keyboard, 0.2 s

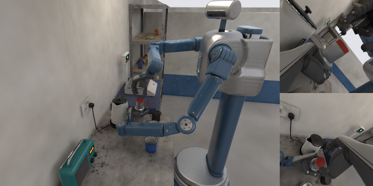R 1 570 1148, 0 100 0, -64 0 77, 70, tips 22 21 176, 34 112 178, 9 112 178, -14 57 93, -31 55 84. L 54 725 1182, 91 2 42, 42 5 -91, 1, tips 22 -46 170, 30 -74 174, 6 -64 170, -16 -69 169, -36 -118 156. Camera 869, 0 44 90, 100 0 0

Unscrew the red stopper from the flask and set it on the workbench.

R> d1 f21 x5 thumb 0 1 0 index -1 -1 0 middle 0 -1 0 ring 0 0 1 little 1 0 0 L> x1
